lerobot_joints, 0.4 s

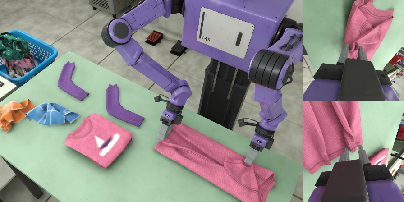R joints 89 17 43 119 -130 -82 64, 399 -69 838, 58 1 -82, 82 1 58, 32. L joints 110 -7 -7 141 -26 67 85, 300 273 845, 44 0 -90, 90 2 44, 30. Torso joints 842. Base. Camera 966 266 1835, -53 -37 -76, -57 82 0
{"right_j1.pos": 89.3, "right_j2.pos": 16.6, "right_j3.pos": 42.8, "right_j4.pos": 119.0, "right_j5.pos": -129.8, "right_j6.pos": -82.1, "right_j7.pos": 64.0, "right_grip.pos": 34, "left_j1.pos": 110.5, "left_j2.pos": -7.3, "left_j3.pos": -7.1, "left_j4.pos": 141.5, "left_j5.pos": -25.8, "left_j6.pos": 67.3, "left_j7.pos": 84.8, "left_grip.pos": 32, "t1.pos": 841.9, "forward.pos": 0.0, "left.pos": 0.0, "turn_left.pos": 0.0}

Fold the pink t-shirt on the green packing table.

{"right_j1.pos": 97.7, "right_j2.pos": 19.9, "right_j3.pos": 46.7, "right_j4.pos": 121.1, "right_j5.pos": -113.1, "right_j6.pos": -71.0, "right_j7.pos": 49.2, "right_grip.pos": 34, "left_j1.pos": 127.2, "left_j2.pos": -2.5, "left_j3.pos": -6.8, "left_j4.pos": 142.3, "left_j5.pos": -24.3, "left_j6.pos": 32.4, "left_j7.pos": 95.1, "left_grip.pos": 32, "t1.pos": 841.8, "forward.pos": 0.0, "left.pos": 0.0, "turn_left.pos": 0.0}
